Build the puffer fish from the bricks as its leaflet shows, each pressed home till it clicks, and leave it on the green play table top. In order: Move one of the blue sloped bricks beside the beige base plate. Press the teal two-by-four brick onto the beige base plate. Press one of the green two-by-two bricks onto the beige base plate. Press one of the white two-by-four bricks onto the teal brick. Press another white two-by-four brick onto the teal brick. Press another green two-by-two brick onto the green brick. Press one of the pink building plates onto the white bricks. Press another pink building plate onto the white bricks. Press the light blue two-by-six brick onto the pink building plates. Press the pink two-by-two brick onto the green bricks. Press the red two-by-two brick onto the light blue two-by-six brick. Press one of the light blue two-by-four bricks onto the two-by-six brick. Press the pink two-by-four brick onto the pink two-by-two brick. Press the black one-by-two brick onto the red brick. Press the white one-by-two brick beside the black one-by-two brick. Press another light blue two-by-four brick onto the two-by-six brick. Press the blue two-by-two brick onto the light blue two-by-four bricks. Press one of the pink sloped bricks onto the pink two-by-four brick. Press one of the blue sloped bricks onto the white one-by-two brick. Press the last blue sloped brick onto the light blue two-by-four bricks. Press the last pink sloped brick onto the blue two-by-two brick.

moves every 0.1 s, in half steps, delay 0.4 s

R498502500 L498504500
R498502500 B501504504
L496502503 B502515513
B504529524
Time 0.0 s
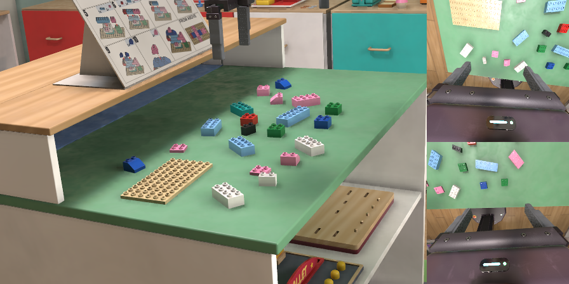C519 R560562648500600500542500591110e620480686 L503569577500600500542500591110e526482511

B506541534
B507549542
L493506495 B507553546
B507553545
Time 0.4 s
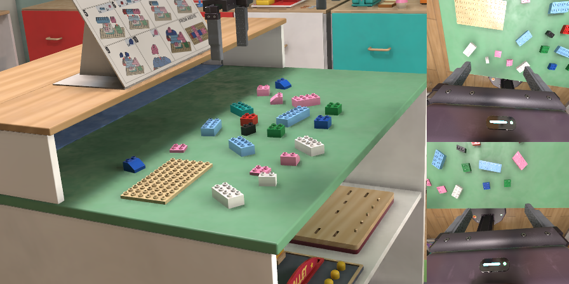C519 R555562641499600499539501592110e611480680 L500569568499600499539501592110e524482502

B507548541
B506540534
B504528525
B502514513
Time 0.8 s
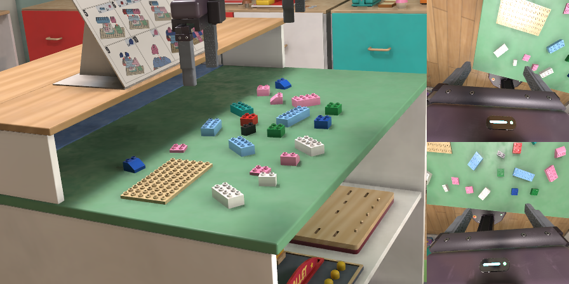C519 R531562608500600500526500597110e584480656 L487570528500600500526500597110e521482468

hold
hold
hold
hold
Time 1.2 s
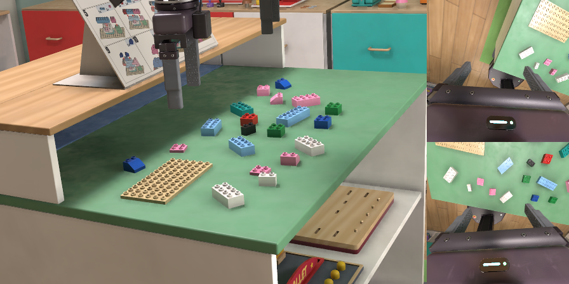C519 R521562587500600501518499598110e570480641 L483570505500600501518499598110e522482448

hold
hold
hold
hold
